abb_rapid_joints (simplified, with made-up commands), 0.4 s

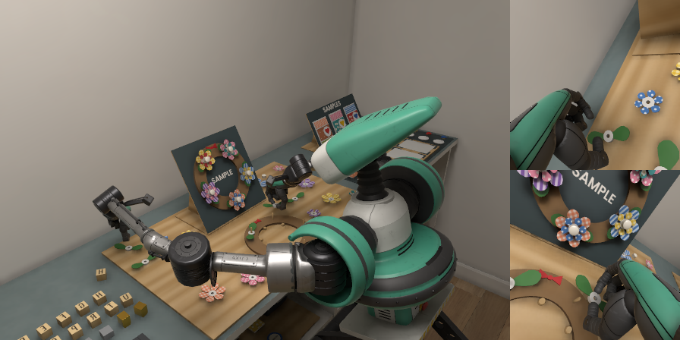R joints 89 46 -70 129 47 -104 86, 488 -115 61, 2 0 -100, 97 -26 2, 6, tips 18 30 106, 18 60 108, 6 43 71, -10 41 64, -21 39 57. L joints 101 39 -74 44 100 -65 -36, 734 314 66, 2 -2 -100, -81 59 -3, 18, tips 17 -24 106, 17 -70 107, 7 -44 75, -10 -40 66, -22 -39 60. Torso joints 147. Base. Camera -290 842 829, 60 -66 -45, -75 -67 -2
T_ROB_R: MoveAbsJ [88.7,46.3,-70.1,129.4,47.4,-103.7,86.4], v10, fine, tool0;
T_ROB_R: g_MoveTo 6.4;
T_ROB_R: Set_thumb [17.5,30.4,105.8];
T_ROB_R: Set_index [18.0,60.5,107.8];
T_ROB_R: Set_middle [6.4,43.2,71.4];
T_ROB_R: Set_ring [-9.9,40.8,63.6];
T_ROB_R: Set_little [-21.3,39.2,57.5];
T_ROB_L: MoveAbsJ [100.8,39.0,-73.8,43.7,99.8,-65.1,-36.2], v10, fine, tool0;
T_ROB_L: g_MoveTo 17.8;
T_ROB_L: Set_thumb [16.6,-24.1,106.3];
T_ROB_L: Set_index [16.9,-70.0,107.5];
T_ROB_L: Set_middle [6.6,-43.8,74.5];
T_ROB_L: Set_ring [-9.7,-40.1,66.3];
T_ROB_L: Set_little [-21.6,-39.0,59.7];
Set_torso [147.2];
Set_base [0.0,0.0,0.0];

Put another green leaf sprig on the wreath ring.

T_ROB_R: MoveAbsJ [88.7,46.4,-70.0,129.3,47.5,-103.7,86.3], v10, fine, tool0;
T_ROB_R: g_MoveTo 5.6;
T_ROB_R: Set_thumb [17.5,30.3,106.1];
T_ROB_R: Set_index [17.9,58.9,107.0];
T_ROB_R: Set_middle [6.3,43.3,72.0];
T_ROB_R: Set_ring [-10.0,41.0,63.5];
T_ROB_R: Set_little [-20.6,39.2,57.9];
T_ROB_L: MoveAbsJ [100.6,31.1,-71.6,27.3,102.0,-67.3,-49.8], v200, fine, tool0;
T_ROB_L: Set_thumb [16.5,-24.1,106.4];
T_ROB_L: Set_index [17.0,-69.6,107.4];
T_ROB_L: Set_middle [6.6,-43.8,74.6];
T_ROB_L: Set_ring [-9.7,-40.1,65.5];
T_ROB_L: Set_little [-21.2,-39.0,59.1];
